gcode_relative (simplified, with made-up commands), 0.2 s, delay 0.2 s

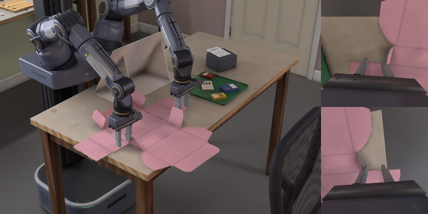R 613 -275 861, 0 -3 -100, 0 -100 3, 40. L 613 75 862, 0 4 -100, 0 -100 -4, 40. Base. Camera 1762 -1329 1897, -58 64 -50, 74 67 0

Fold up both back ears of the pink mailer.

T1 G91 G1 X0.2 Y20.0 Z-0.3 A0.0 B0.0 C0.0 S40.2
T2 G91 G1 X-0.7 Y-20.1 Z-0.1 A0.0 B0.0 C0.0 S40.1
